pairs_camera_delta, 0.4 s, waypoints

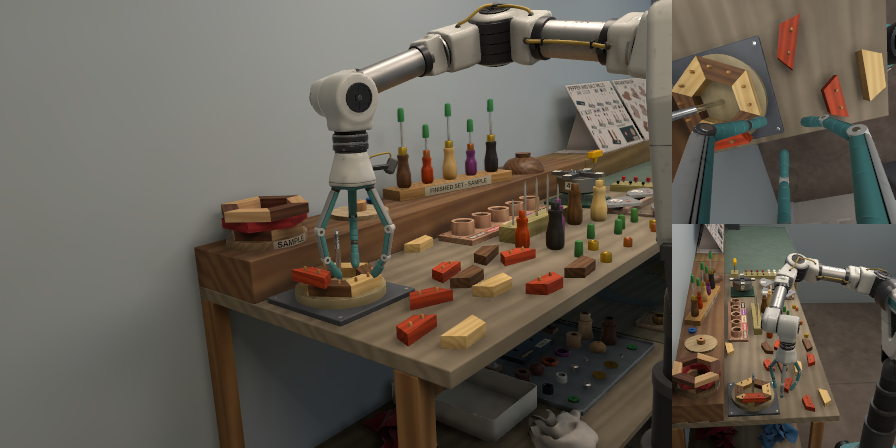R 35 76 1037, 5 97 23, 0 23 -97, 59, tips 0 -36 200, 31 18 200, -30 18 199. Base. Camera 403, -7 -97 -22

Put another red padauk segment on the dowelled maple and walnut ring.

position x=+73 y=+48 z=-55 rotation rx=-0.7 ry=-37.8 rz=-16.5 thumb thumb_x=+0 thumb_y=+0 thumb_z=+0 index index_x=+0 index_y=+0 index_z=+0 middle middle_x=+0 middle_y=+0 middle_z=+0 | base forward=+0 left=+0 turn_left=+0.0
